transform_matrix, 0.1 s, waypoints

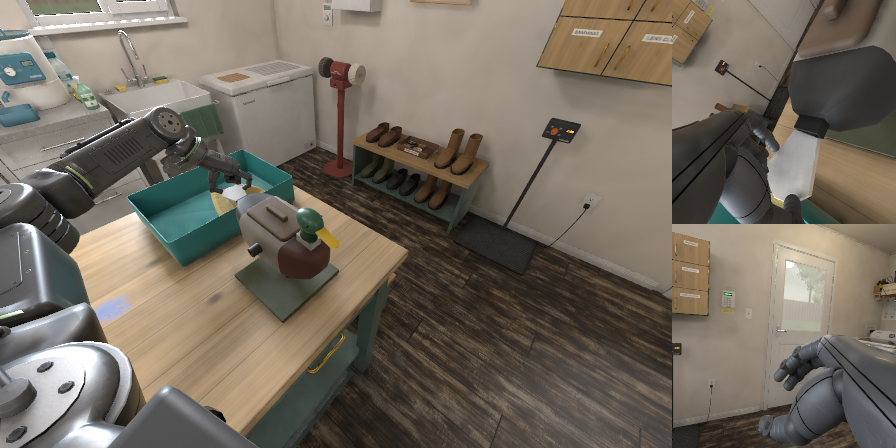R 487 -411 1079, 79 7 -61, 45 -75 48, 34, tips 12 16 104, 20 62 105, 5 62 105, -8 33 55, -18 32 50. L 507 529 1071, 5 7 -100, -71 71 2, 29, tips 10 -13 93, 13 -71 93, 5 -38 52, -9 -36 47, -18 -35 43. Base. Head 27 42. Camera 127 41 1473, 66 33 -68, 45 -89 0
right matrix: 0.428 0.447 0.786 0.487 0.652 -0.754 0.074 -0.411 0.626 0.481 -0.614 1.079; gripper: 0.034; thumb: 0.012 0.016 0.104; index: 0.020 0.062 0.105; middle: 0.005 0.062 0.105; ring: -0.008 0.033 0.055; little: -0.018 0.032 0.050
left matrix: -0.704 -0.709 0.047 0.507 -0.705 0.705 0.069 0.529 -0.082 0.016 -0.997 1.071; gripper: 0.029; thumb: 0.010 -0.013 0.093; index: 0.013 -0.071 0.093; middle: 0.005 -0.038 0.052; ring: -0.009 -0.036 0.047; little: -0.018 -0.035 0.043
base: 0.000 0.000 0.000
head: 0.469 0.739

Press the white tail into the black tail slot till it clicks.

right matrix: 0.425 0.450 0.786 0.487 0.649 -0.756 0.082 -0.411 0.631 0.475 -0.613 1.079; thumb: 0.012 0.015 0.104; middle: 0.006 0.062 0.105; little: -0.017 0.032 0.049
left matrix: -0.709 -0.703 0.046 0.504 -0.700 0.711 0.071 0.517 -0.083 0.018 -0.996 1.071; gripper: 0.014; thumb: 0.014 -0.036 0.082; index: 0.017 -0.043 0.081; ring: -0.009 -0.035 0.048
head: 0.462 0.739
